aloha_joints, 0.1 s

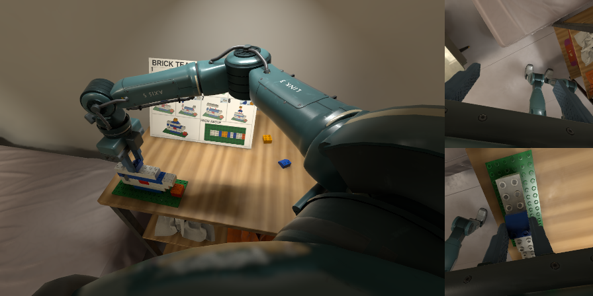R joints 87 21 -96 80 -91 82 21, 515 -75 126, 0 1 -100, 62 -79 -1, 31. L joints 120 64 -108 96 104 -97 31, 452 363 297, 0 0 -100, 0 -100 0, 110. Torso joints 397. Base. Head -39 46. Camera 92 -50 546, 54 -44 -72, -63 -78 0
[2.086, 1.112, -1.886, 1.672, 1.807, -1.698, 0.540, 1.00, 1.518, 0.366, -1.677, 1.396, -1.592, 1.436, 0.365, 0.28, 0.397, 0.000, 0.000, 0.000, -0.680, 0.805]

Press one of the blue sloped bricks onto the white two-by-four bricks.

[2.085, 1.112, -1.886, 1.671, 1.807, -1.698, 0.539, 1.00, 1.510, 0.366, -1.680, 1.395, -1.599, 1.428, 0.365, 0.00, 0.397, 0.000, 0.000, 0.000, -0.678, 0.805]
